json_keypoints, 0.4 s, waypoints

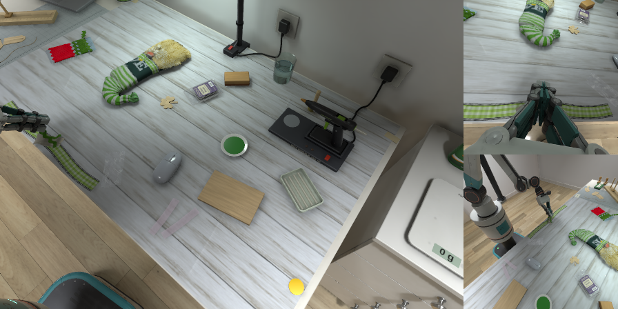R 547 227 845, 60 -21 -77, -33 -95 0, 1. Camera 405 -492 1463, 45 25 -86, 49 -87 0
{"arm": {"points": [475.0, 252.0, 937.4, 550.4, 237.0, 844.7, 543.6, 217.1, 844.7]}}

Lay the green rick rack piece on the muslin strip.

{"arm": {"points": [474.9, 252.5, 898.1, 549.8, 237.6, 804.9, 543.0, 217.8, 805.0]}}
